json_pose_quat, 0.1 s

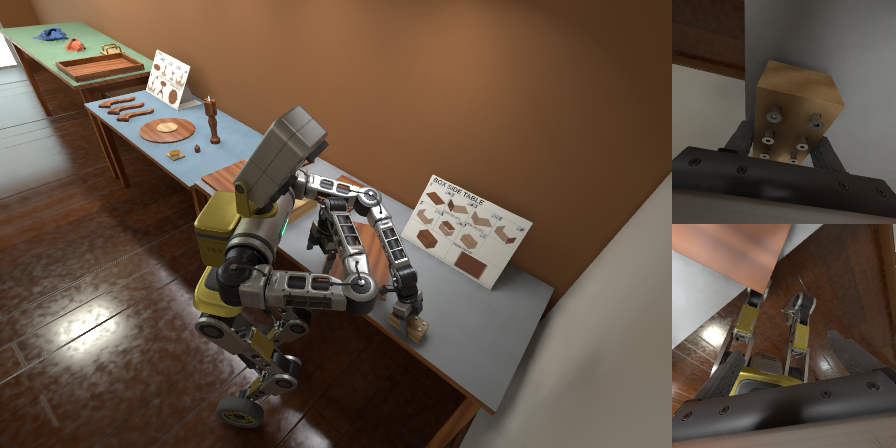R 213 41 935, -16 -11 -98, 58 -82 0, 110. L 557 -33 765, 29 -19 -94, 54 84 0, 60. Base. Camera 298 -728 1780, -4 75 -66, 99 14 9
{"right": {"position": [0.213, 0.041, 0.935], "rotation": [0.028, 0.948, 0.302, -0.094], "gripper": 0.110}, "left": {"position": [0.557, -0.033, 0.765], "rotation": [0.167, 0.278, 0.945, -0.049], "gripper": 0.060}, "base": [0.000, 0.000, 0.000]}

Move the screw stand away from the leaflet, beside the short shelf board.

{"right": {"position": [0.212, 0.041, 0.935]}, "left": {"position": [0.556, -0.033, 0.760], "rotation": [0.168, 0.278, 0.945, -0.049], "gripper": 0.046}}
